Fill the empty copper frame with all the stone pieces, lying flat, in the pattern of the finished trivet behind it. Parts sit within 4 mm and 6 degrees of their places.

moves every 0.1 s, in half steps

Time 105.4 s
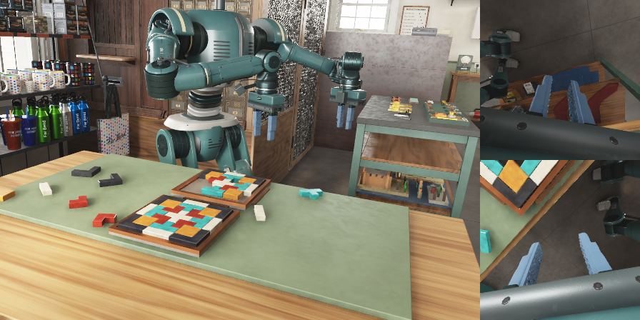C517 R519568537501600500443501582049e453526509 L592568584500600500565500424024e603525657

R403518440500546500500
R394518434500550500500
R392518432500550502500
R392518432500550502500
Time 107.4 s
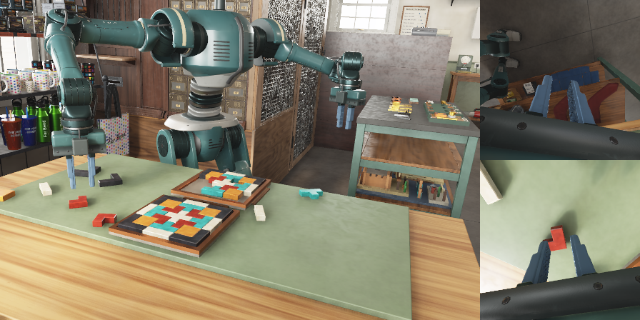C517 R411587471500600501591500541030e382499532 L591568584500600500565500424024e603525657

hold
R500498500
hold
hold
hold
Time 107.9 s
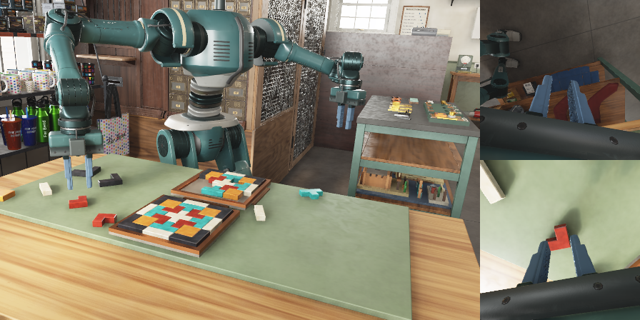C517 R411587471500600500591500540030e382498532 L591568584500600500565500424024e603525657

R501500508
R501502514502502500500
R500502512
hold
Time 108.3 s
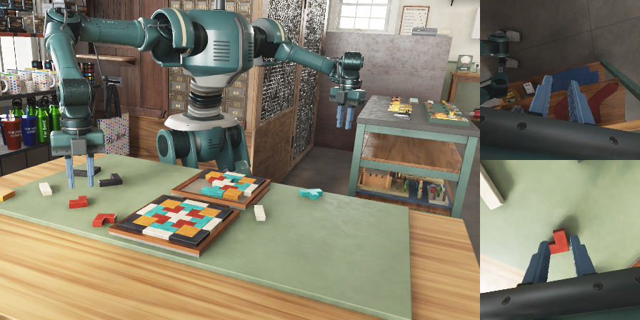C517 R411588473500600501592500540030e382498532 L591568584500600500565500424024e603525657

hold
hold
R500520500
R500540500498500500500
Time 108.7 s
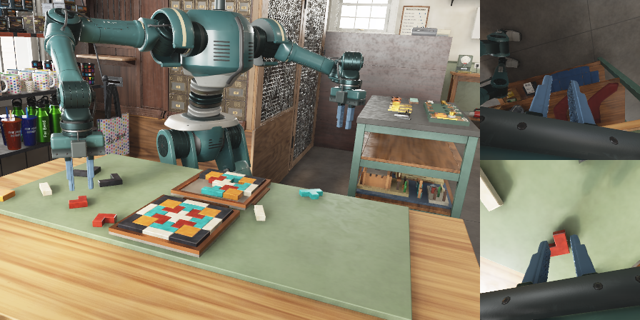C517 R411590473500600500592500540030e382498532 L591568584500600500565500424024e603525657

R500540502
R498526500500500500486
R500512500
hold
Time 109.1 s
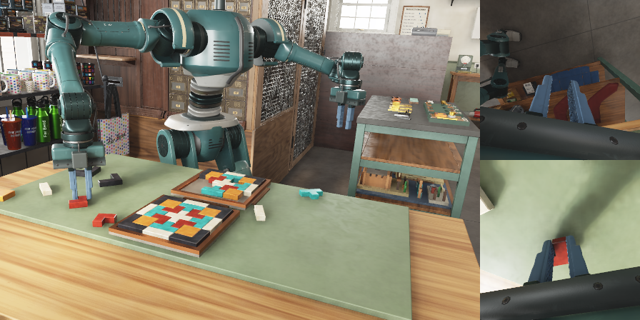C517 R411595473500600500592500540019e383501530 L591568584500600500565500424024e603525657

hold
R498498500
R498484500500500500496
R504470501
R525462511498492500500
